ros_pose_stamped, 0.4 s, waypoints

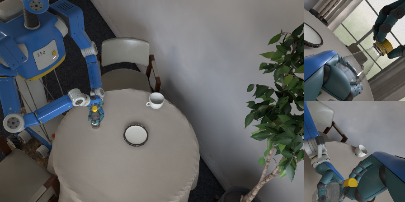R 466 15 938, 0 6 -100, 34 94 5, 22, tips 19 27 124, 21 64 125, 4 65 125. L 464 -17 836, 6 -100 0, -100 -6 8, 6, tips 15 -35 120, 20 -60 121, 5 -52 115. Base. Camera 1209 -778 2402, -27 56 -78, 81 58 13
right_pose: {position: {x: 0.4657, y: 0.0155, z: 0.9378}, orientation: {x: -0.174, y: -0.984, z: -0.027, w: 0.007}}
right_gripper: {position: 0.0224}
right_thumb: {thumb_x: 0.0185, thumb_y: 0.0274, thumb_z: 0.1244}
right_index: {index_x: 0.0206, index_y: 0.0645, index_z: 0.1254}
right_middle: {middle_x: 0.0037, middle_y: 0.0651, middle_z: 0.1248}
left_pose: {position: {x: 0.4642, y: -0.0173, z: 0.8359}, orientation: {x: 0.532, y: -0.464, z: 0.495, w: 0.507}}
left_gripper: {position: 0.0060}
left_thumb: {thumb_x: 0.0152, thumb_y: -0.0350, thumb_z: 0.1201}
left_index: {index_x: 0.0196, index_y: -0.0603, index_z: 0.1213}
left_middle: {middle_x: 0.0054, middle_y: -0.0517, middle_z: 0.1153}
base: {forward: 0.0000, left: 0.0000, turn_left: 0.000}

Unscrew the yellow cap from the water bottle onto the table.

right_pose: {position: {x: 0.4661, y: 0.0156, z: 0.9379}, orientation: {x: -0.172, y: -0.985, z: -0.027, w: 0.007}}
right_gripper: {position: 0.0073}
right_thumb: {thumb_x: 0.0150, thumb_y: 0.0473, thumb_z: 0.1184}
right_index: {index_x: 0.0202, index_y: 0.0509, index_z: 0.1212}
right_middle: {middle_x: 0.0041, middle_y: 0.0599, middle_z: 0.1227}
left_pose: {position: {x: 0.4593, y: -0.0165, z: 0.8366}, orientation: {x: 0.497, y: -0.502, z: 0.451, w: 0.545}}
left_gripper: {position: 0.0000}
left_thumb: {thumb_x: 0.0217, thumb_y: -0.0711, thumb_z: 0.1010}
left_index: {index_x: 0.0201, index_y: -0.0394, index_z: 0.1143}
left_middle: {middle_x: 0.0052, middle_y: -0.0481, middle_z: 0.1131}
base: {forward: -0.0002, left: 0.0000, turn_left: 0.000}
